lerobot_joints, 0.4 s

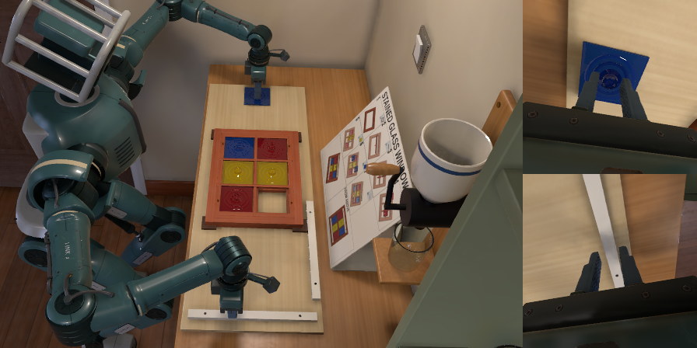R joints 112 76 -110 107 -85 89 -150, 410 -390 64, 0 0 -100, 0 -100 0, 28. L joints 113 68 -120 94 98 -81 23, 457 411 36, 0 0 -100, 0 -100 0, 32. Torso joints 252. Base. Camera 438 -934 1118, 2 67 -74, 100 1 4
{"right_j1.pos": 111.6, "right_j2.pos": 75.7, "right_j3.pos": -110.3, "right_j4.pos": 106.9, "right_j5.pos": -84.8, "right_j6.pos": 89.0, "right_j7.pos": -149.7, "right_grip.pos": 25, "left_j1.pos": 112.6, "left_j2.pos": 67.8, "left_j3.pos": -119.7, "left_j4.pos": 93.9, "left_j5.pos": 97.7, "left_j6.pos": -80.9, "left_j7.pos": 23.3, "left_grip.pos": 29, "t1.pos": 251.7, "forward.pos": 0.0, "left.pos": 0.0, "turn_left.pos": 0.0}

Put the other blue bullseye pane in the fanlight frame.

{"right_j1.pos": 111.6, "right_j2.pos": 75.7, "right_j3.pos": -110.3, "right_j4.pos": 106.9, "right_j5.pos": -84.8, "right_j6.pos": 89.0, "right_j7.pos": -149.7, "right_grip.pos": 25, "left_j1.pos": 112.3, "left_j2.pos": 67.8, "left_j3.pos": -119.7, "left_j4.pos": 94.0, "left_j5.pos": 97.5, "left_j6.pos": -80.5, "left_j7.pos": 23.3, "left_grip.pos": 0, "t1.pos": 251.7, "forward.pos": 0.1, "left.pos": 0.0, "turn_left.pos": 0.0}
